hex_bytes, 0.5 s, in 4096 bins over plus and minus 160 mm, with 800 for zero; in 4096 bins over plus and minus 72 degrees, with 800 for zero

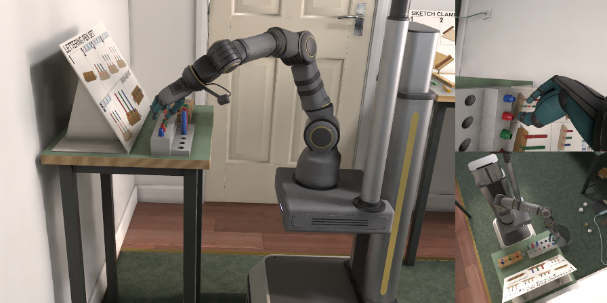R -148 377 1180, -35 80 49, -82 -1 -57, 12, tips 13 22 105, 13 57 105, 5 37 62. Base. Camera 472, 1 37 93, 100 -4 0

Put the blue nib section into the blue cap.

83A810815800800800D92800800800800800800800800800800800800
